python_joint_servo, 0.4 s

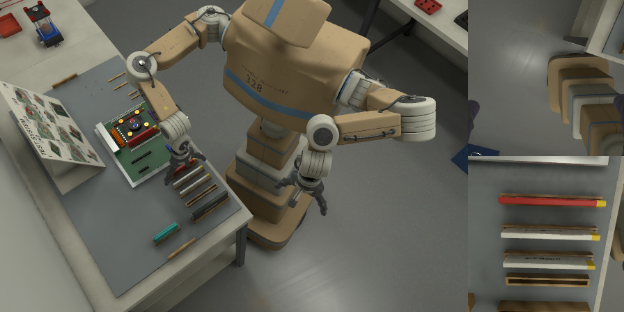R joints 95 17 -111 94 -70 3 7, 391 -169 105, -1 0 -100, -94 35 1, 126, tips 0 -83 141, 0 82 142. L joints 144 28 -124 105 -73 42 -111, 369 255 360, 0 0 -100, 0 -100 0, 126, tips 0 75 146, 0 -74 147. Torso joints 553. Base. Camera 811 318 1388, -39 -26 -88, -54 84 0
right.servo_j([1.664, 0.300, -1.946, 1.633, -1.218, 0.061, 0.116])
right.gripper.move(0.126)
right.move_thumb(0.000, -0.083, 0.141)
right.move_index(0.000, 0.082, 0.142)
left.servo_j([2.507, 0.481, -2.168, 1.829, -1.278, 0.740, -1.932])
left.gripper.move(0.126)
left.move_thumb(0.000, 0.075, 0.146)
left.move_index(0.000, -0.074, 0.147)
torso.move(0.553)
base.move(0.000, 0.000, 0.000)

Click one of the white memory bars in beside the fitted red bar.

right.servo_j([1.613, 0.163, -1.946, 1.485, -1.201, 0.062, 0.117])
left.servo_j([2.508, 0.482, -2.168, 1.830, -1.278, 0.740, -1.932])
